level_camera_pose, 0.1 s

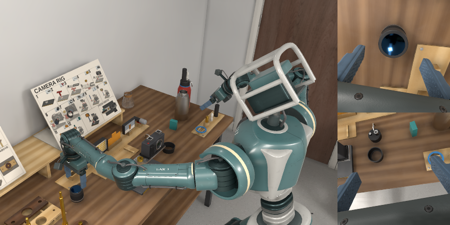R 229 835 1436, -56 76 31, 49 0 87, 108. L -325 1018 1076, 0 100 0, -77 1 63, 85. Base. Camera 1120, 3 53 85, 100 -5 0
R557709609444576531549500587108 L419755519500600500423501563085 B500500500

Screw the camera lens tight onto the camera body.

L419758518
